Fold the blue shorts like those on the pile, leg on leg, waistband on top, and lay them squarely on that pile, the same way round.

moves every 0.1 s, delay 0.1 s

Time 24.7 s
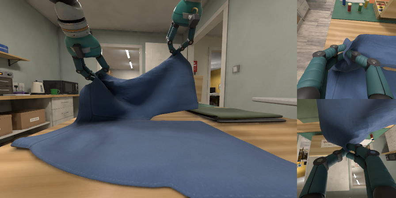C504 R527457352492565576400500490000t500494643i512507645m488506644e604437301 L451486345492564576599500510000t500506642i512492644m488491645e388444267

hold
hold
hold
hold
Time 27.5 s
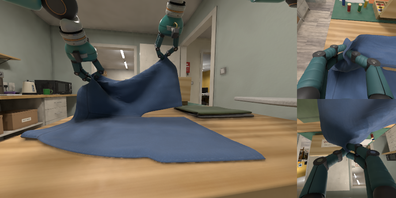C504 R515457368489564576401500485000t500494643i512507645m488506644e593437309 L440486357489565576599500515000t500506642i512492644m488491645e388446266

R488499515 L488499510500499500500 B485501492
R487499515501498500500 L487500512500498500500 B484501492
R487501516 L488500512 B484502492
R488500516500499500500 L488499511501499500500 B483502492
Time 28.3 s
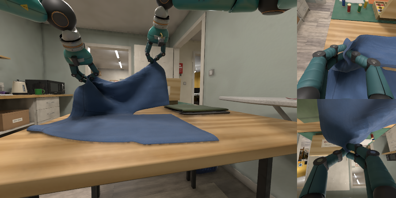C504 R504457382485565575402500481000t500494643i512507645m488506644e581437315 L429486367485564575598500519000t500506642i512492644m488491645e387448267

R486499516501498500500 L487500511e503497502 B483502492
R487499516 L487499511500499500500e502502503 B483502491
R486500515500498500500 L487500511500498500500e501505503 B484501491
R486500515 L487500511500498500500e502502503 B484501492
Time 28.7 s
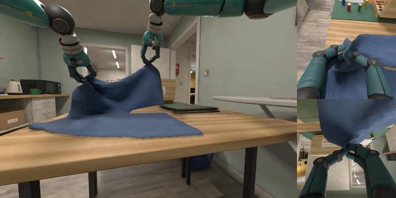C504 R498456389484564575402500478000t500494643i512507645m488506644e574438317 L423485372483564575598500522000t500506642i512492644m488491645e388449268

R487501515500498501500 L487500511500498500500 B484501493
R487500514 L487500510 B484501492
R487499513501499500500 L488500510501499500500 B485501492
R487499513501499500500 L489499510501498500500 B486501493
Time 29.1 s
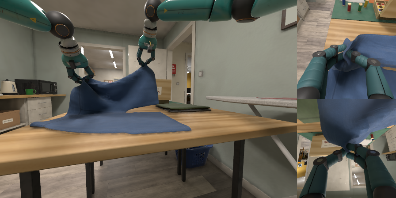C504 R492457395481565574403500476000t500494643i512507645m488506644e567439320 L417486377482564574597500524000t500506642i512492644m488491645e389450270

R488500513500498500500 L489500509 B486501493
R488500512 L489500508500499500500 B486501493
R489500511501499500500 L489500507500499500500 B487501494
R490499511501499500500 L490500507500499500500 B488501494
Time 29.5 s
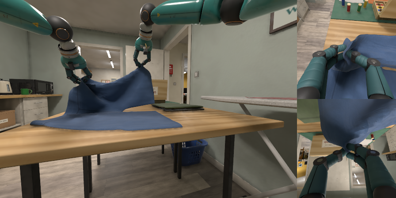C504 R486457401480565574403500474000t500494643i512507645m488506644e560440321 L413486381480564574596500526000t500506642i512492644m488491645e390451271

R490500511500499500500 L490500508500499500500 B489501494
R491500509500499500500 L492500507500499500500 B490501495
R492500508 L493500506500499500500 B491501496
R492500507500499500500 L493500505500499500500 B491501496
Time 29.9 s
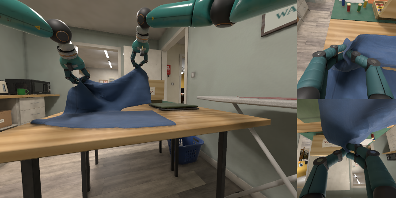C504 R482457405479564574404500472000t500494643i512507645m488506644e554441322 L409486384479564574596500528000t500506642i512492644m488491645e391452272

R493500506 L493500505 B492501496
R494499506 L494499504500499500500 B493500496
R495499505501499500500 L495499503 B494500497
R496500504 L497500503 B495500498
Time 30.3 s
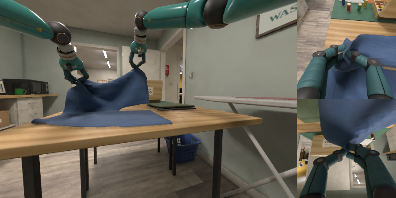C504 R479457408478564573404500471000t500494643i512507645m488506644e549441322 L406486386478565573596500529000t500506642i512492644m488491645e392452273

R497500503 L497500502 B497500498
R497500502 L498500502 B498500499
R499500502
L500500500
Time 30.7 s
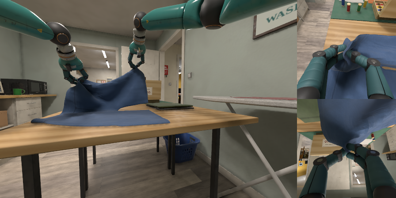C504 R478457409478564574404500471000t500494643i512507645m488506644e547442323 L405486387478564573596500529000t500506642i512492644m488491645e392452274

hold
L499500500
hold
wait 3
R501500497 L500500499
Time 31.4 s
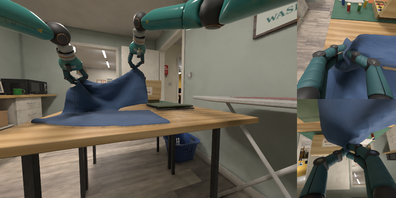C504 R478457409478564574404500471000t500494643i512507645m488506644e548442323 L405486387478564573596500529000t500506642i512492644m488491645e392452274

R502500494 L501500497
R503500491 L502500494501500500500
R503500488501500500500 L502500493502500501500
R505501485 L502500491
